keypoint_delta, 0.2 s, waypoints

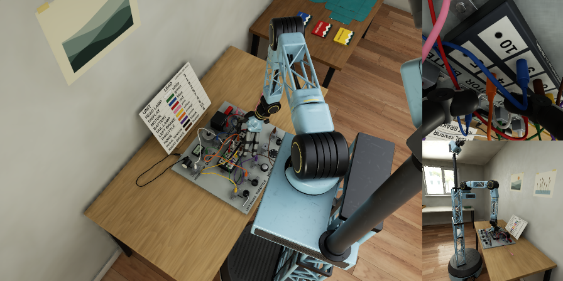R 159 1578 999, -48 87 -15, 30 0 -95, 26, tips 0 -27 158, 30 125 157, 0 22 160, -30 125 157. Base. Camera 1657, 0 85 53, 100 0 0

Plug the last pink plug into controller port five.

R508459500505501508503506518t500502500i500500500r500500500 B500500500
